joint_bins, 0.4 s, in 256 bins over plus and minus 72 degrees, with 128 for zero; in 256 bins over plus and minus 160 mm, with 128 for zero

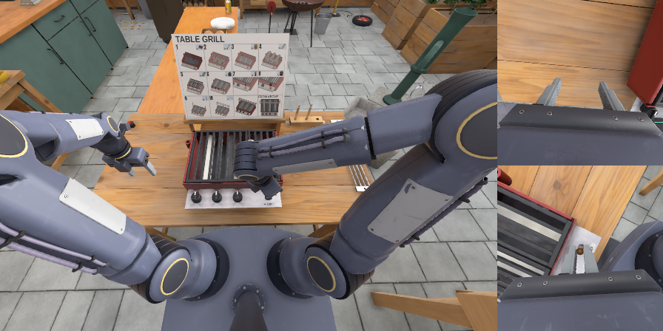R joints -22 23 34 125 -43 73 143, 283 -75 983, 17 -31 -94, -86 -50 1, 12. L joints -21 15 -51 111 -8 50 -23, 362 379 951, 0 0 -100, 0 -100 0, 68. Torso joints 505. Base. Camera 41 0 1504, 53 -1 -85, -2 -100 0

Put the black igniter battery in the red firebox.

127 130 127 129 127 126 131 0 128 128 128 128 128 128 128 157 128 128 128 128
